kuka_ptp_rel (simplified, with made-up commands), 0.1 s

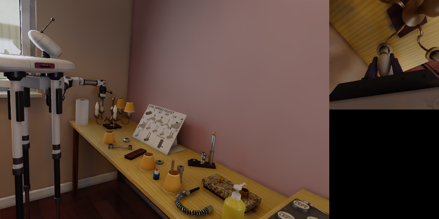R joints -37 108 101 67 70 87 -159, 872 46 203, 1 1 -100, -75 -66 -2, 33. Torso joints 667. Base. Camera -954 -1341 637, 92 35 -19, 37 -92 9

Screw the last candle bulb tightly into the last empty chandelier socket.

PTP_REL {A1 -0.07, A2 -0.16, A3 -0.27, A4 0.04, A5 0.24, A6 0.11, A7 3.18}
GRIP(27.2)
